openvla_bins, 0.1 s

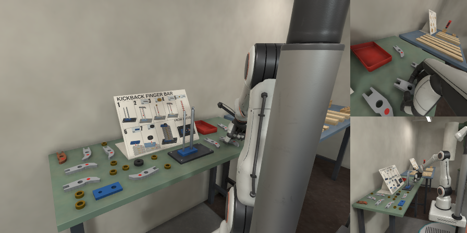R 293 141 1057, -30 84 45, 63 -17 76, 14, tips 25 41 154, 25 90 156, 9 62 96, -14 57 86, -30 57 78. Base. Camera 451, 2 -95 -30

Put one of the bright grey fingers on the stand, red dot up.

127 116 123 128 125 127 1 128 129 127 128 128 128 128 128 127 128 128 127 128 128 128 128 128 128
